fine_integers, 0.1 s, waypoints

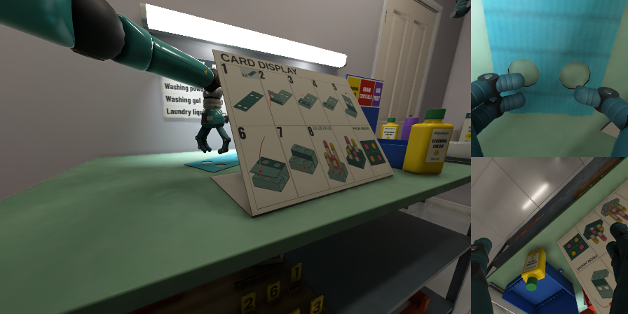R 536 -287 309, 0 0 -100, 0 100 0, 126, tips 0 -75 146, 12 74 147, -12 74 147. L 677 260 40, -1 0 -100, -36 -93 0, 48, tips 0 33 130, 12 -32 131, -12 -32 131. Base. Head 17 11. Camera 186 28 136, 94 29 -20, 30 -96 0
53558,-28723,30932,49,-31401,-64,12610,0,-7490,14558,1152,7364,14673,-1151,7364,14673,67724,25997,4010,-30868,5788,102,4837,0,3321,13000,1151,-3226,13103,-1152,-3226,13103,0,0,0,2999,2004

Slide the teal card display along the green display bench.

53580,-28725,30884,27,-31446,-2,12610,0,-7487,14560,1152,7360,14675,-1151,7360,14675,67811,26107,2124,-30877,5734,66,4866,0,3334,12970,1151,-3191,13078,-1151,-3191,13078,-66,16,3,2871,1989
